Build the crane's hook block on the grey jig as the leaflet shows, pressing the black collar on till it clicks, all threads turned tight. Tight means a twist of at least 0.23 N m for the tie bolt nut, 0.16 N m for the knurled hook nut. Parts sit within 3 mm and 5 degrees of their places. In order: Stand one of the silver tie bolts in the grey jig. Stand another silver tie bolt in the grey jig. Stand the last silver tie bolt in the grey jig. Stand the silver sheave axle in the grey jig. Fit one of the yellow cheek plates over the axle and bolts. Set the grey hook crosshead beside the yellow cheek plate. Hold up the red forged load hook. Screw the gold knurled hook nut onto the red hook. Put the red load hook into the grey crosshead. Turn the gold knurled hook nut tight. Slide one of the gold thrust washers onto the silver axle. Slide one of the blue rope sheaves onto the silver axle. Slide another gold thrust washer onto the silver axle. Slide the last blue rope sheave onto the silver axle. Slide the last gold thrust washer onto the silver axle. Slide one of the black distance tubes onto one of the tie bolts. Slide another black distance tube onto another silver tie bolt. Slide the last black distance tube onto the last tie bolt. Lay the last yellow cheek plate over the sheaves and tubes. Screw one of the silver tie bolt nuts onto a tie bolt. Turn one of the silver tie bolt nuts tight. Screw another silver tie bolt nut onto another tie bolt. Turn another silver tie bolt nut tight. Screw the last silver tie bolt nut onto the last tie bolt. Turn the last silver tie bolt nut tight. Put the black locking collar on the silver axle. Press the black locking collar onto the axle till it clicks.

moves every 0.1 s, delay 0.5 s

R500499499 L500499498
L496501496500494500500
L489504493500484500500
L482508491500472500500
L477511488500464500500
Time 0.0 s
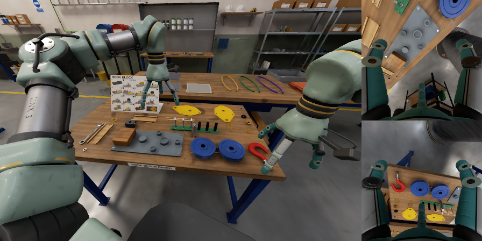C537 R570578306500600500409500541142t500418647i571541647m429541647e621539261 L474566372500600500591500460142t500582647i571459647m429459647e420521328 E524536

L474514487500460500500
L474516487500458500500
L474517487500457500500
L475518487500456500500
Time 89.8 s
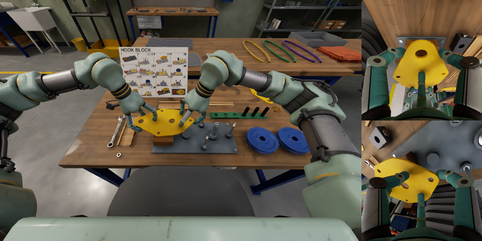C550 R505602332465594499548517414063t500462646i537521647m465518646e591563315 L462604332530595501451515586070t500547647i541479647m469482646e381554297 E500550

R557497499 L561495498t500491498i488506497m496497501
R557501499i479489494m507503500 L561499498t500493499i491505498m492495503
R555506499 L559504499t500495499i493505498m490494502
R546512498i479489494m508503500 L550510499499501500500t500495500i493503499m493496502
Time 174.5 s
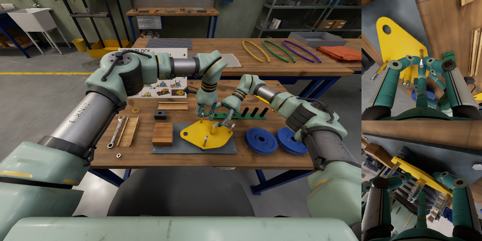C550 R544624344441561447574515435050t500467646i528517647m471517647e598577308 L524613348500600500483500599005t500511646i511494645m492496645e459546321 E500550

Ri492496497
hold
R500498499
R500501499 L499500499
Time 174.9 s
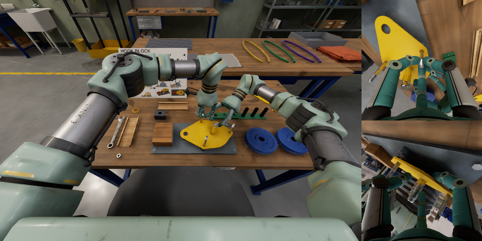C550 R544624344441561447574515435050t500467646i528517646m471517647e598577308 L525614348500600500483500598005t500511646i511494645m492496645e460547321 E500550

R500504499
R500505498i493497497
R500506499i493497498 Lt500496498i497503498m503502498
R500505499 Lt500501500i500500501m500500501
R501505500 Lt500502500i501499500m499499500
R503504502 Lt500503500i502499500m498499500
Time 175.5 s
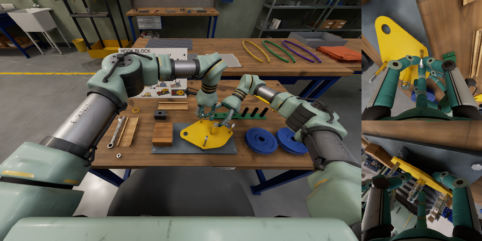C550 R544624344441561447574515435049t500467646i528516646m471517647e598577308 L525614348500600500483500598005t500511646i511494645m492496645e459547321 E500550

R506502505 L499495498t500503500i503498500m497498500
R509500508 L499486498t500508500i507496500m492495500
R509495509i495498498 L499478498m492495500
R508489508 L498473499t500506500m493496501
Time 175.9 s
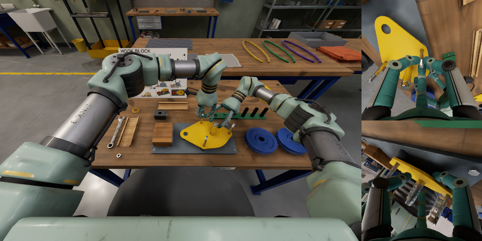C550 R544627344441561447574515435050t500467646i528516646m471517647e597578308 L525614348500600500483500598006t500511646i511494646m492496645e460547321 E500550

R507482506i498499499 L498476499i502498501
R506475504i504502501
R504475503i506503502
R502481501 L499497498
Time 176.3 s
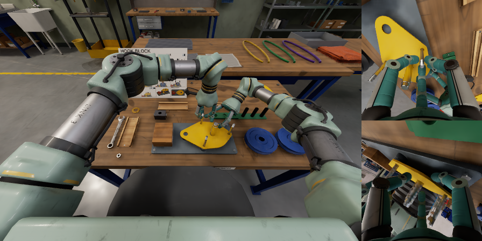C550 R546629346441561447574515435048t500467646i526515646m471517647e596578309 L525614348500600500483500598015t500516646i514492646m488494645e460547321 E500550

hold
hold
Lm500499500
hold
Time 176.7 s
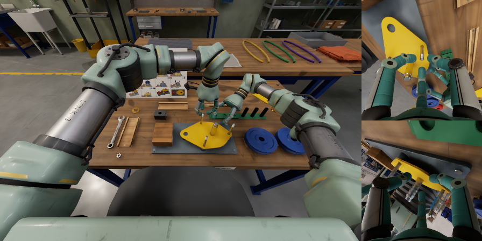C550 R549624349442562447574515435046t500467646i523514645m471517647e594574311 L525606348500600500483500598027t500522646i519489647m482490646e459542320 E500550

hold
hold
R498499496
hold
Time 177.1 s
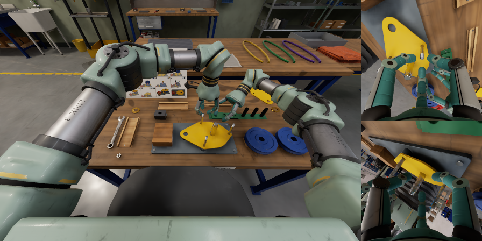C550 R550620350442562447575515435050t500467646i528517646m471517647e594571312 L525606348500600500483500598028t500522646i519489647m481489646e459542320 E500550

hold
R499498497
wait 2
R499483497 L497492498
R499468497 L493485498
R499453497 L481477496
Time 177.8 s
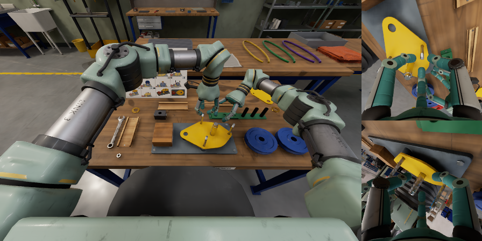C550 R549620349442562447575515435050t500467646i528517646m471517647e594571311 L525606348500600500483500598028t500522646i519489647m481489646e459542320 E500550

R498447497500501499500t500495500i504502500m497502500 L468474493
R494452499501506497500t500492500i508504500m493503500 L451474490
R490461501501513494500m494503500 L439476488
R481472506502522491500t500496500i504502500 L430478487e431489497
R471479511502530488500 L427481486
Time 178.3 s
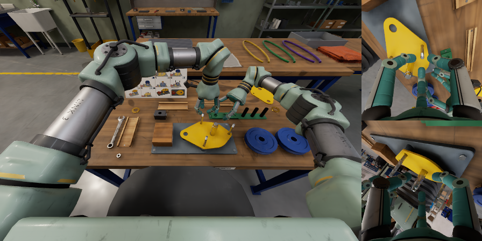C550 R550615349442562447574515435050t500467646i528517646m471517647e595570311 L524604348500600500483500598028t500522646i519489647m481489646e459541320 E500550

R463486515501536486500e507514494 L426483486
R459491517500539484500 L426485486
R456496517498540484500 L425486486
R455500516497540484500 L425487486
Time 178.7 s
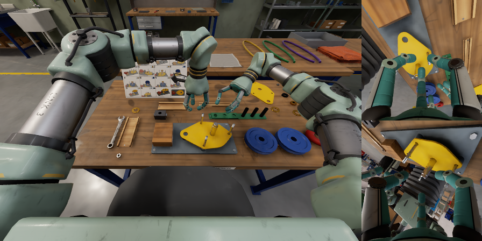C550 R548601350440565452570513430064t500460647i535520647m466520647e600563310 L509596345500600500483500598028t500522646i519489647m481489646e446535320 E500550

R454503515495540485500 L425488486
R454505513493540486500 L425489486
R453507512491540486500 L425489485
R453508510490540487500 L425490485
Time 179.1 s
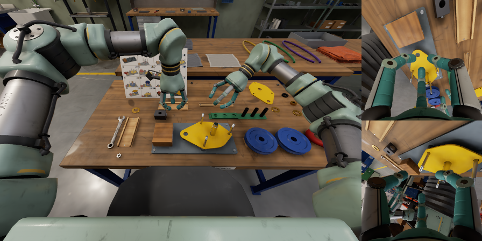C550 R538598355438575476542505409065t500459647i535520646m465520647e604565307 L487591341501600500482500598028t500522646i519489647m481489646e423532317 E500550

R453510509489540488500 L426491485
R454511508488540489500 L426492486
R454512507486540491500 L426492486
R455513506485540492500 L426492486
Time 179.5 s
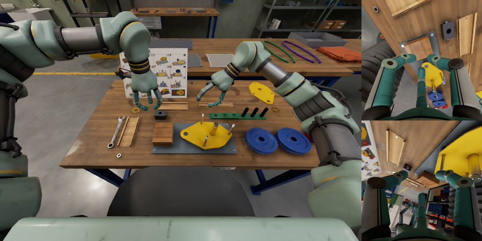C550 R524600361446584497500496400065t500459647i535520646m465520647e600568309 L464588337501600500483500598028t500522646i519489647m481489646e402530309 E500550

R456515505485540494500 L426492486
R456517504484539495500 L426493486
R458519503484539497500e445512509 L427494486
R459521501483539499500 L430494486
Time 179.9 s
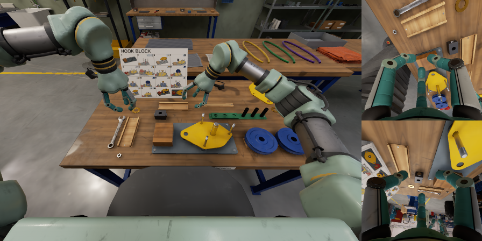C550 R510603365459591506458487410065t500459647i535520646m465520647e588567316 L440585333501600500483500598028t500522646i519489647m481489646e384530295 E500550

R462524500484539501500 L439496488
R465526500484538502500 L452496490
R473527499486534503500 L470498493
R481525500489528503500
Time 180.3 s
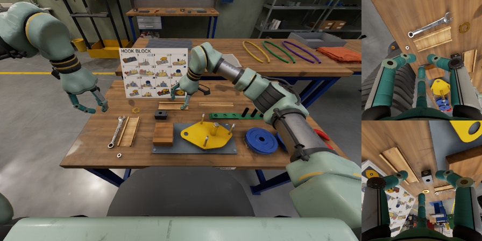C550 R496608367468595506424478439065t500459647i535520646m465520647e572567321 L417583329501600500483500598028t500522646i519489647m481489646e370531280 E500550

R490517499493519503500 L496498498
hold
hold
hold
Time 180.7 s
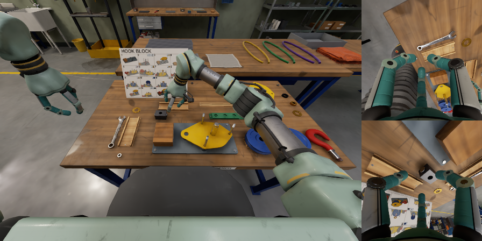C550 R484616367470595502407471480065t500459647i535520646m465520647e557573322 L398583326501600500483500598028t500522646i519489647m481489646e363535267 E500550

hold
hold
R501499499
hold
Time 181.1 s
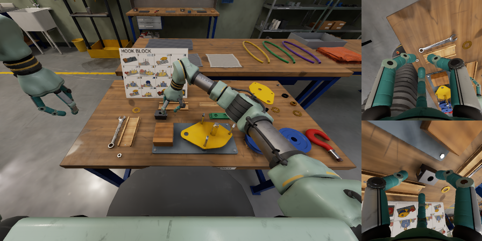C550 R480622367468595501405468502065t500459647i535520646m465520647e552578321 L396583325500600500483500598028t500522646i519489647m481489646e362535264 E500550

L503498499
hold
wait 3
R500506500
R499514501
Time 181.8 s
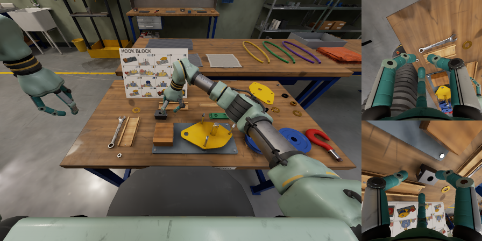C550 R480622367467595501405467502065t500459647i535520646m465520647e552578321 L396583325500600500482500598028t500522646i519489647m481489646e362535264 E500550

R496523501
R494526500
R493524499
R495520499t500504500i496498500m504498500
R497512499t500512500i490494500m511494500
